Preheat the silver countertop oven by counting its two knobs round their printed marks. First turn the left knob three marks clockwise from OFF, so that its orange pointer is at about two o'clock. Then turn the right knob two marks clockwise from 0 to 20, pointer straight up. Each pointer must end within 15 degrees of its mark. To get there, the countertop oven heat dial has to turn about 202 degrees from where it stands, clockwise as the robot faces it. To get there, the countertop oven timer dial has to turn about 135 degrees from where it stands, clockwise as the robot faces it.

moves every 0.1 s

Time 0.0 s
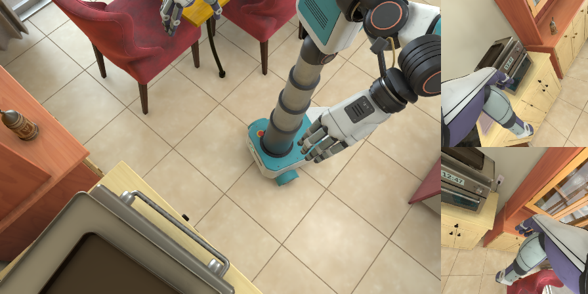C568 R484645382500600500409500459093t515490622i521603619m504605623r487605619l472601598e482613471 L554653317500600500591500542093t515510622i521397619m504395623r487394619l472399598e657621333

hold
L497502499498502500500t500496500i500503501m500504500r500504500l500502501
L491507497494504500500t500493500i500506502m500507500r500507500l500505503
R500500500 L484513494490507500500t500490500i500509503m500510500r500510500l500507504
L478517492487509500500t500489500i500510503m500511500r500511500l500506503
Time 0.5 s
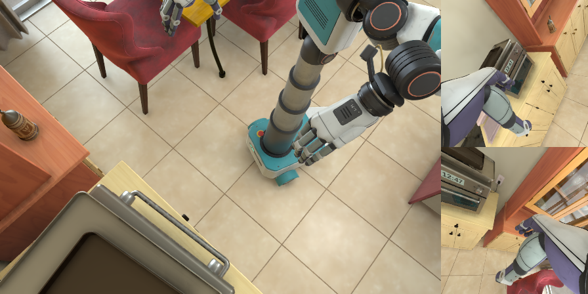C568 R484645382500600500409500459093t515490622i521603619m504605623r487605619l472601598e482613470 L549657315500599489594504534083t515502622i521404621m504403623r488403620l472404602e655621331

L476520491486510500500t500493500i500501500m500501500r500505500
L477520490485511500500t500487500i500506501m500504500r500505500l501505502
L478520489485511500500t500501500i500502500m500502500r500501500l501501500
L478521488485511501500t500499500i500504501m500505500r500504500l500503501
L478522487485511501500t500501500i500504501m500501500l500502501
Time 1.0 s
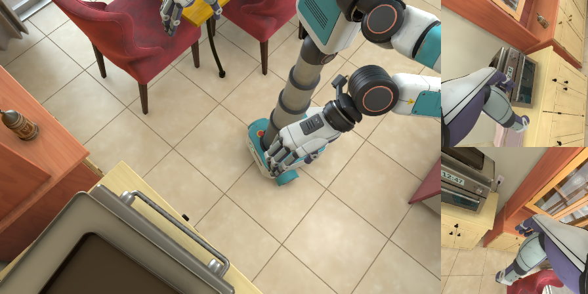C568 R484645382500600500409500459093t515490622i521603619m504605623r487605619l472601598e482613470 L536669307495593462599510512070t515495622i521410622m504409623r488410620l472409603e645625321

L479521487485511500500t501484499i500512501m500504500
L480521486485511500500t500501500i500502500m500502500l500497499
L481522485485511500500t500499500i500501500l500499499
L482522484484511500500t499507500i500495500m500501500l500501500
L482522484485511501500
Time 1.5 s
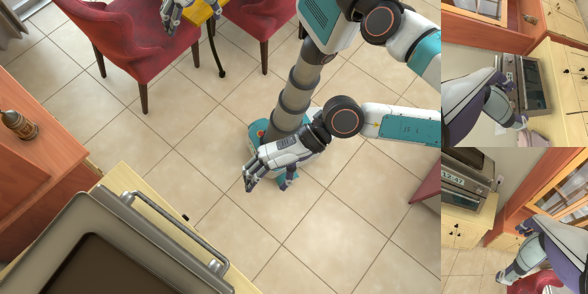C568 R484645382500600500409500459093t515490622i521603619m504605623r487605619l472601598e482613470 L525680298485578440599509488064t515492622i521413623m504412623r488411620l472410603e637635313

L483522483485511501500l500502501
L484522482485511500500t500501500
L485522482485511500500
L485523481485510500500
L486522479485510501500
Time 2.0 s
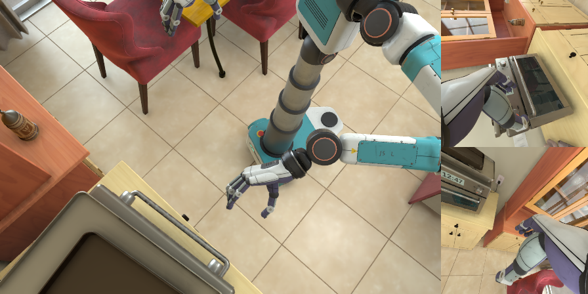C568 R484645382500600500409500459093t515490622i521603619m504605623r487605619l472601598e482613470 L515692287471559424594502466066t515493622i521412623m504412623r488411620l472411604e632645309

L487522479485511501500
L488522479485511500500
L489522478485511500500
L489522477485511500500
L490523477485511500500
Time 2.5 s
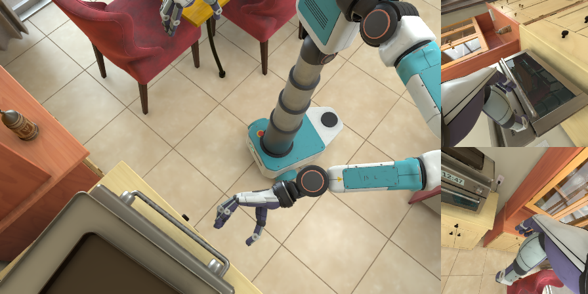C568 R484645382500600500409500459093t515490622i521603619m504605623r487605619l472601598e482613470 L508704274455536419585490448066t515493622i521412623m504412623r488411620l472411604e628656307

L492519479487509500500
L495515484490507500500
L497508491494504500500
L499502497
L500499500499500500500
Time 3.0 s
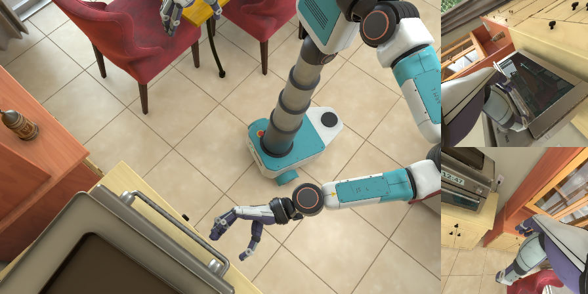C568 R484645382500600500409500459093t515490622i521603619m504605623r487605619l472601598e482613470 L506709268447526419580483442066t515493622i521412623m504412623r488411620l472411604e625663307

L501500500
hold
hold
R501496501 L500496500
R501489501e498496498 L500489501e501492500
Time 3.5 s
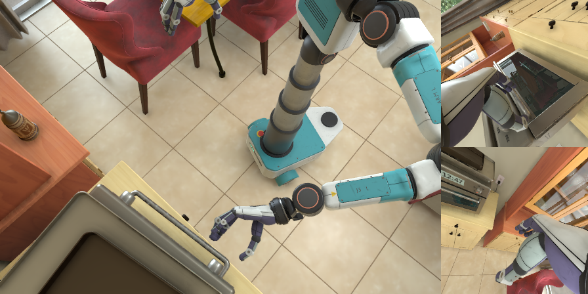C568 R484644382500600500409500459093t515490622i521603619m504605623r487605619l472601598e482612471 L506709268447526419580482442066t515493622i521412623m504412623r488411620l472411604e625663307

R501481500e497491497 L501481501e501484501
R500476500e498486497 L500475500e501480500
R500479501e498485498 L500478500e501482500
R500479501e498484499 L500479500e501481500
R500481500e498484499 L500482500e500482501
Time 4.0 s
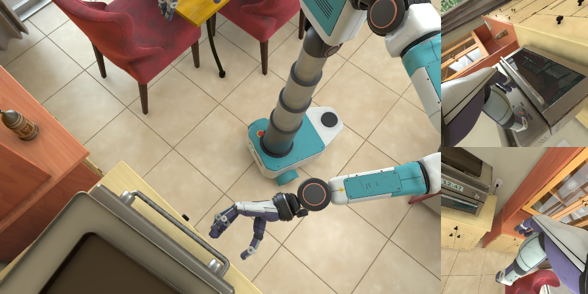C568 R484632382500600500409500459093t515490622i521603619m504605623r487605619l472601598e481605469 L506696268447526419580482443066t515493622i521412623m504412623r488411620l472411604e626653307

R500487500e497487499 L500486500e500487501
Re498495499
hold
hold
hold
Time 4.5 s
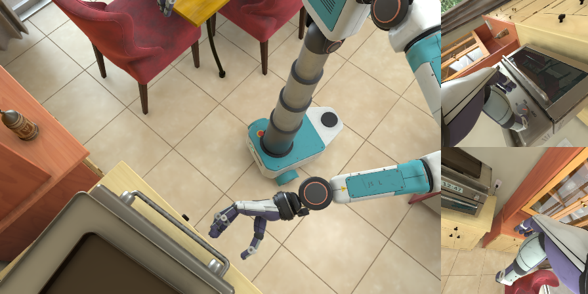C568 R484630382500600500409500459093t515490622i521603619m504605623r487605619l472601598e481602469 L506695268447526419580482443066t515493622i521412623m504412623r488411620l472411604e625650307

hold
L496499495t500497500i500502500m500503500r500502500
L491499488t500495500i500504500m500505500r500504500l500502501
R500500500 L488499484m500505500r500504500
L487498483500500501500i500504500m500505500r500504500l500502501
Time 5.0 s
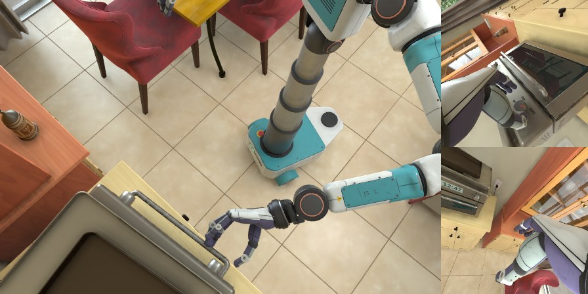C568 R484630382500600500409500459093t515490622i521603619m504605623r487605619l472601598e481602469 L502694262447526419580482443057t515489622i521416623m504417623r488415620l472413605e622651307

L488498485t500498500i500504500m500505500r500504500l500504501
L490499487i500505500m500505500r500505500l500504501
L493499490t500498500i500504500m500505500r500505500l500504501
L496499494t500497500i500504500m500506500r500505500l500501500
L499499497t500497500i500505500m500505500r500505500l500501500
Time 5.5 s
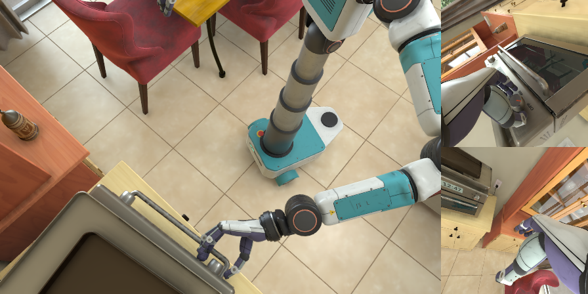C568 R484630382500600500409500459093t515490622i521603619m504605623r487605619l472601598e481602469 L498694257447525419580483442047t515486622i521422623m504425623r488422620l472417606e616652305

Lt500497500i500505500m500505500r500505500
Lt500497500i500506500m500506500r500505500l500499500
Lt500496500i500506500m500506500r500505500l501500500
Lt500496500i500506500m500506500r500506500l500499500
Lt500495500i500506500m500506500l500501500
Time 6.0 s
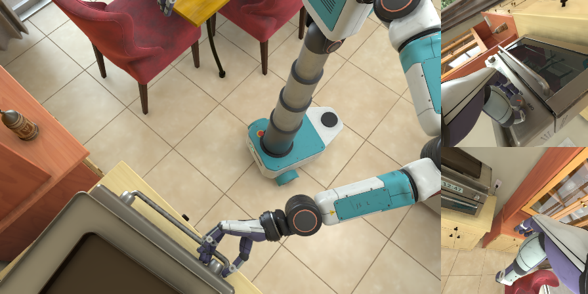C568 R484630382500600500409500459093t515490622i521603619m504605623r487605619l472601598e481602469 L498694257447525419580483442033t515481622i521431623m504433623r488428620l472417606e616652305

Lt500495500i500506500m500506500r500506500
Lt500495500i500506500m500506500r500506500
Lt500500499i500506499m500500499r500506500l500499500
Lt500497499i500502500m500502499r500506500l500502501
Lt501485496i500506499m500505498r500508500l501505501
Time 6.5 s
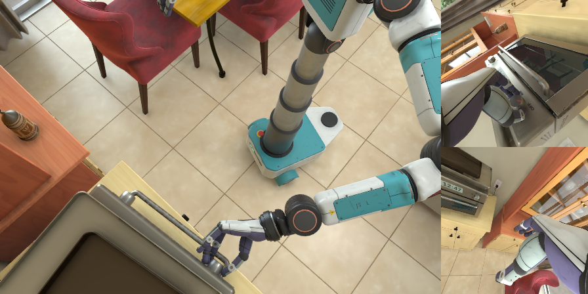C568 R484630382500600500409500459093t515490622i521603619m504605623r487605619l472601598e481602469 L498694257447525419580483442028t515479622i521436623m504435623r488435620l472417606e616652305

Lt502474492i499512497m500509497l501509502
Lt503468488i499517495m500511496r499504500l500510501
Li499517495r499501500l500511501
L500500499499500499500i499517495m501512496l500511500
L500500500493501497500l500511500
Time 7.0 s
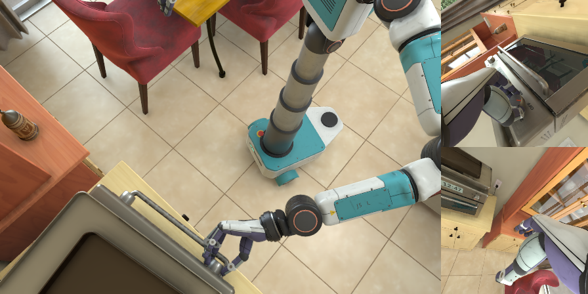C568 R484630382500600500409500459093t515490622i521603619m504605623r487605619l472601598e481602469 L498694257447524419579481442024t516476622i521437623m504436623r487441620l472434608e616652305

L501501500487501494500l500509500
L501502501484502492500t501471489r500502500
L501503501483503492500
L502503500483504492500
L502503500483504490500
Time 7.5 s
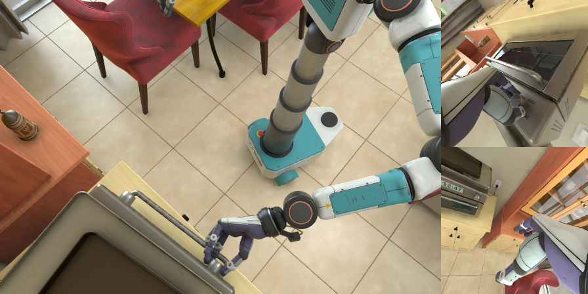C568 R484630382500600500409500459093t515490622i521603619m504605623r487605619l472601598e481602469 L498694257444507418571453448024t519476622i521437623m504437624r487443620l472441608e615652305

L502502499481503484500t496471489
L502502499478503478500
L502501499476502471500e487492497
L502501499474501465500
L502500499471501460500
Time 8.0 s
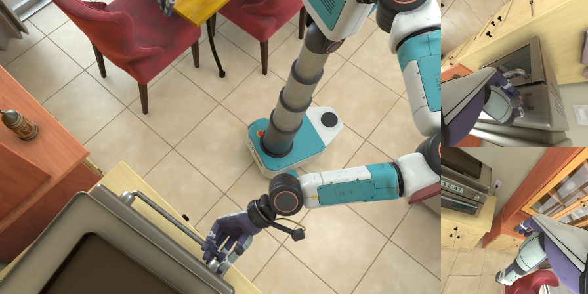C568 R484630382500600500409500459093t515490622i521603619m504605623r487605619l472601598e481602469 L499695256442501419531408476024t517476622i521437623m504437624r487443620l472442608e609648304

L502500499470500458500
L501500499469500458500
L501499500469500458500
L501499499469500457500
L501499499469500457500
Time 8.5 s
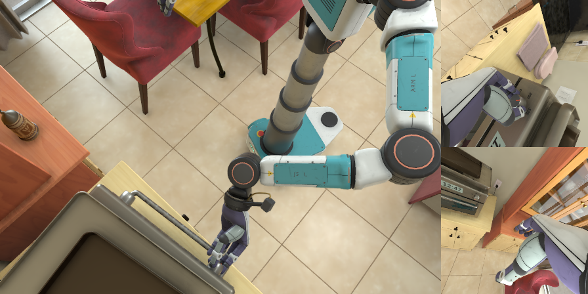C568 R484630382500600500409500459093t515490622i521603619m504605623r487605619l472601598e481602469 L499694256442502418454417530024t517476622i521437623m504437624r487443620l472442608e591650304

L501499500469499458500t497471489
L501499500469499458500
L500499500469500458500e469504509
L500499500470500458500
L500499500469500457500
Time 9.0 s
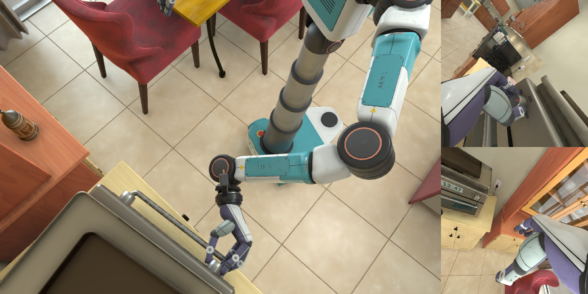C568 R484630382500600500409500459093t515490622i521603619m504605623r487605619l472601598e481602469 L499693256444501417417500556024t516476622i521437623m504437624r487443620l472442608e573653308

L500499500469500457500
L500499501475500465500
L500500500482500475500
L500500500489500485500t496471489m501512494
hold
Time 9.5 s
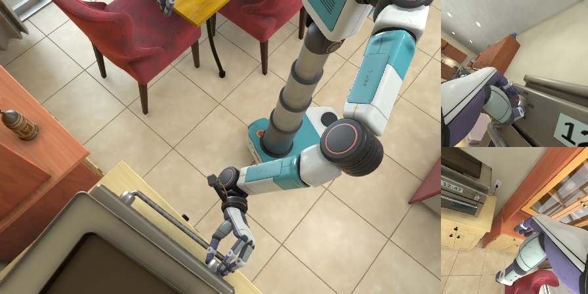C568 R484630382500600500409500459093t515490622i521603619m504605623r487605619l472601598e481602469 L499693256444499417431556546024t516476622i521437623m504436624r487443620l472442608e567655311

hold
Lt500472490m500514494
Lt501475491i499515496m500513494
Lt500488497i500507499m500506498
L502501500t500500499i500499500m501500500
L503501501t500501500m501499500r500499500l500499500
L503501502m500499500
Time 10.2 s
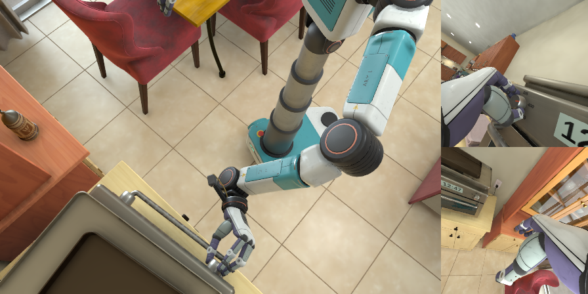C568 R484630382500600500409500459093t515490622i521603619m504605623r487605619l472601598e481602469 L499693257444499417432557546028t513478622i522436623m505434624r487443620l472441608e567655311

L505500505t499500500i500499500m500499500r500498500l500498500
L506500508t499501500i500498500m500498500r500497500l500497500
L508500515501500502500t500504500i500492500m500494500r500493500l501495500
L509499523503500504500t502505500i499490500m500491499r501492499l500491500
L504499524504500506500t502507500i499489500m499489499r501488500l500484499
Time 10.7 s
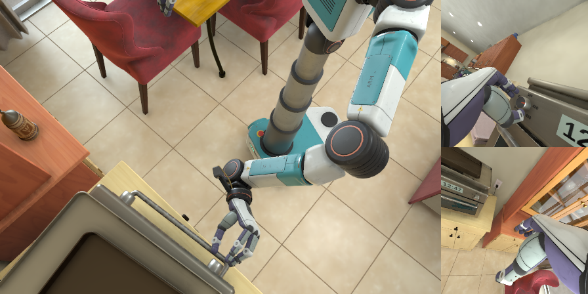C568 R484630382500600500409500459093t515490622i521603619m504605623r487605619l472601598e481602469 L503693263444500417430554547038t513481622i521428624m505428624r487436620l473436608e569654310

L499499520504500507500t502508500i500490499m499489499r500484500l499483498
L495500518505500506500t501509500i500490499m499489499r500486501l500483497
L493501517505501506500t501509500i500490499m500490499r500485500l500487497e500508502
L493501518504501506500t501505500i500493500m500494500r500489500l501493498e510526503
L487500523506500509500l500496499e510539508
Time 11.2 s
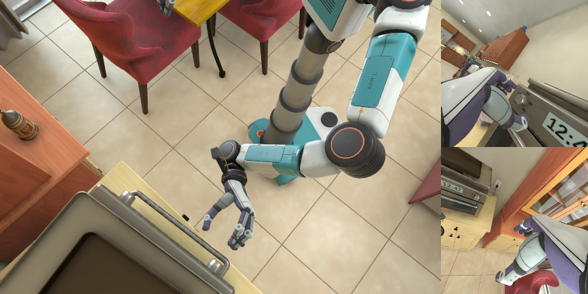C568 R484630382500600500409500459093t515490622i521603619m504605623r487605619l472601598e481602469 L500693274443500418425541552065t515493622i521413623m504413623r488414620l472413605e570660311

L477499530509500513500e498543516
L467500533510500515500e485534521
L463500532510500516500e473523524
L460499530511500516500
L460500527511501515500
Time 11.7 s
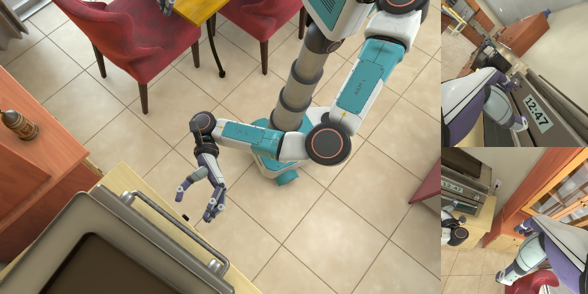C568 R484630382500600500409500459093t515490622i521603619m504605623r487605619l472601598e481602469 L484694288444500417418512556066t515493622i521412623m504412623r488411620l472411604e560676322

L459500525511501515500
L457500525511501516500
L458500523511501516500
L463500519511500515500
L470500513511500515500
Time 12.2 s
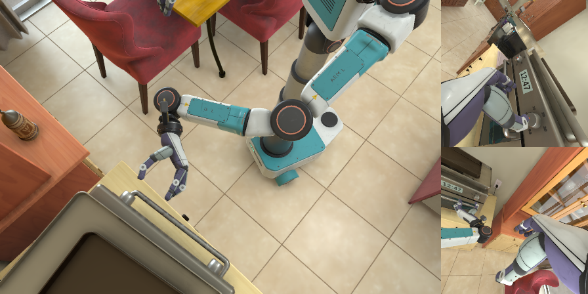C568 R484630382500600500409500459093t515490622i521603619m504605623r487605619l472601598e481602469 L459694302443500418421473554066t515493622i521412623m504412623r488411620l472411604e541677339

L478500509511501515500
L488500505513501519500
L496499502517501524500
L500499500521501529500
L501499500525500534500
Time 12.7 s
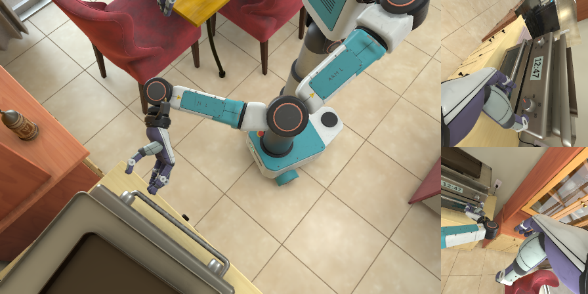C568 R484630382500600500409500459093t515490622i521603619m504605623r487605619l472601598e481602469 L453694305443500418438435543066t515493622i521412623m504412623r488411620l472411604e541678340

L501499499526500536500
L501499500526500536500
L501500500526500536500
L501500500526500537500
L501500500525500537500
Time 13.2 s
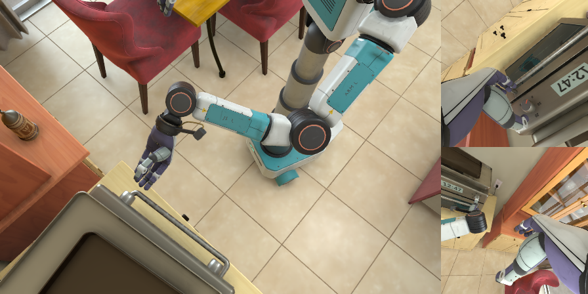C568 R484630382500600500409500459093t515490622i521603619m504605623r487605619l472601598e481602469 L453694305443501418507400495066t515493622i521412623m504412623r488411620l472411604e555688334

L501499500525501536500
L500499500526501536500e530526505
L500500500526500536500
L500500501522500531500
L501499501516500523500
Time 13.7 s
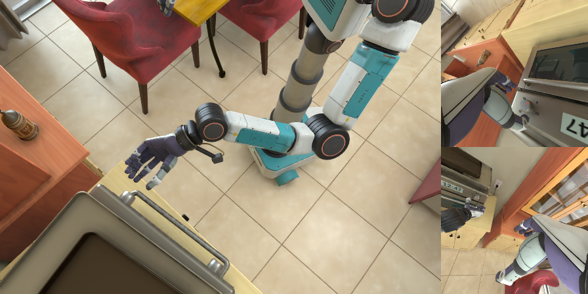C568 R484630382500600500409500459093t515490622i521603619m504605623r487605619l472601598e481602469 L453694304443501418564438455066t515493622i521412623m504412623r488411620l472411604e570701338

L501500501509500514500
hold
hold
hold
L496499495t500498500i500501500m500502500r500501500l500502501
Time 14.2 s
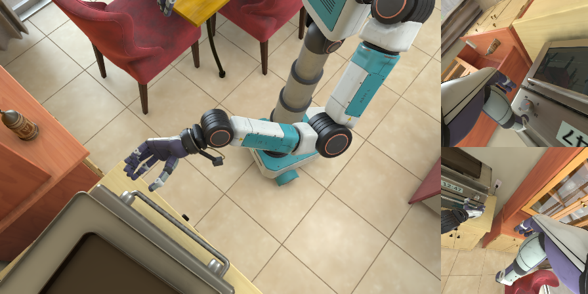C568 R484630382500600500409500459093t515490622i521603619m504605623r487605619l472601598e481602469 L453694305443500418571450450066t515493622i521412623m504412623r488411620l472411604e573703340

L492499490500501500500t500496500i500504500m500505500r500503500l500504501
L489499486i500504500l500504501
L489499485t500496500i500504500m500505500r500504500l500503501
L490499486i500505500m500505500r500503500l500501500
L491499489i500505500m500505500r500504500
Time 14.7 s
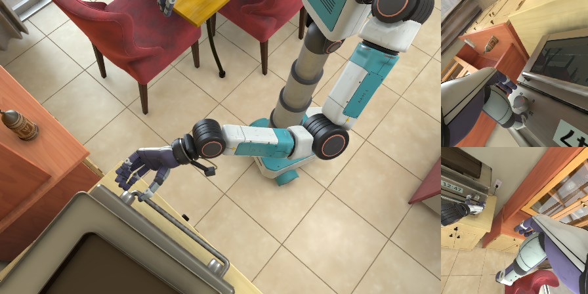C568 R484630382500600500409500459093t515490622i521603619m504605623r487605619l472601598e481602469 L448694297442500418571450450055t515488622i521418623m504418623r488416620l472416606e568699336

L494499492t500498500i500505500m500506500r500504500l500502501
L497500495t500497500i500505500m500506500r500504500l500499500
L499500497t500497500i500505500m500506500r500505500l500499500
Lt500496500i500505500m500506500r500505500l500502501
Li500505500m500506500r500506500l500504501
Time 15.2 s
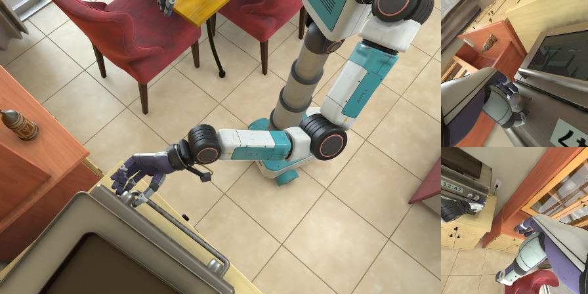C568 R484630382500600500409500459093t515490622i521603619m504605623r487605619l472601598e481602469 L446694295442500419571450450043t516484622i521425623m504427623r488422620l472416606e567697335

L500499501t499497500i500505500m500506500r500506500l500505501
Lt499497500i500506500m500506500r500506500l501505501
Lt500497500i500506500m500506500r500506500
Lt500495500i500506500m500506500r500506500l500503501
Lt500495500i500506499m500501499r500507500l500505501
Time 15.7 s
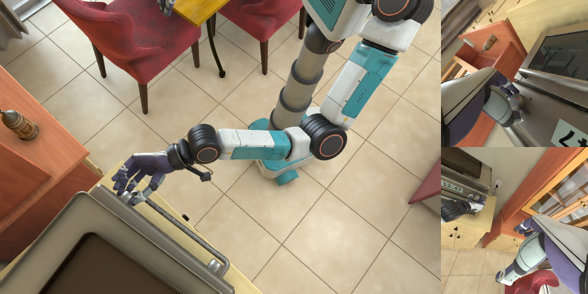C568 R484630382500600500409500459093t515490622i521603619m504605623r487605619l472601598e481602469 L445694295442500419571450450030t515480622i521433623m504435624r488431620l473423607e566697336

Lt500495500i500501500m500500499r500507500
Lt500495499i500504499m500504499r500507499l500506500
Lt501485496i500510498m500508498r500507499l500508500
Lt502479493i499515496m500510497l500510500
Li499514497l500510500
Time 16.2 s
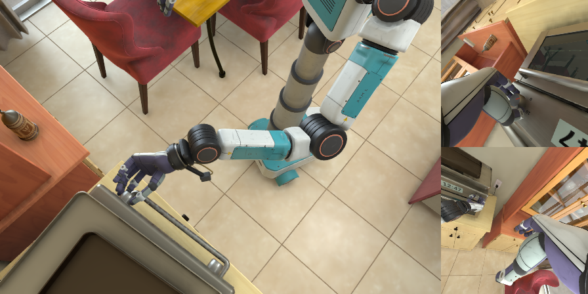C568 R484630382500600500409500459093t515490622i521603619m504605623r487605619l472601598e481602469 L445694295442500419571450450025t515476622i521435623m504436623r488442619l472433608e566697336

Lt502479494i499514497m501510497r500502500l500508500
Lt502480494
hold
L501499499496500495500t503478492i499514496
L501499499489500486500
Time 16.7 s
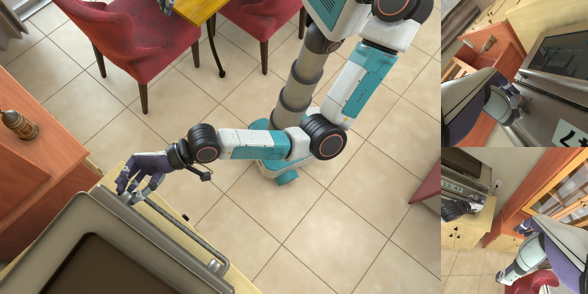C568 R484630382500600500409500459093t515490622i521603619m504605623r487605619l472601598e481602469 L445694295442500419569447451025t516476622i521436623m504437624r488444619l472441608e566696335

L501500499481500475500e485483493
L501501499474500464500t499476492i499517496m500510496
L502501499470500458500t497474491i500520495m501510496
L502500499469499457500t497472489i500520494
L502499499469499458500
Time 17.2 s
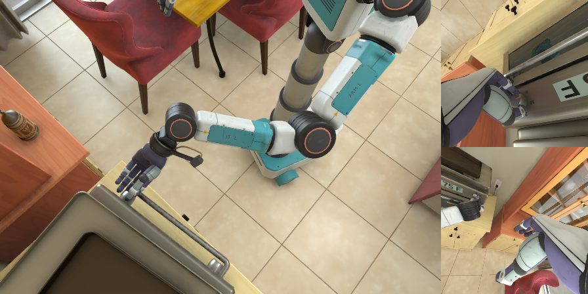C568 R484630382500600500409500459093t515490622i521603619m504605623r487605619l472601598e481602469 L446694295441500419516402489024t518476622i522436623m504438624r488444619l472441608e553683332

L502499499470499458500t497471489i499519495
L501499499470499458500
L501498499469500458500
L501498500469500457500
L500498500469500458500t499472489m500511495
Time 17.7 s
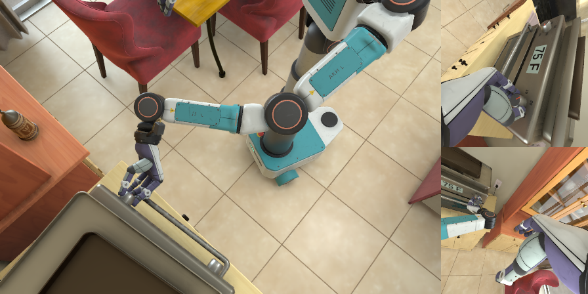C568 R484630382500600500409500459093t515490622i521603619m504605623r487605619l472601598e481602469 L446694294442500419441431542024t516476622i522436623m504437624r488444619l472441608e536672341

L500498501473500463500
L499498501480500473500
L499499501488500484500
L499499501495500493500
hold
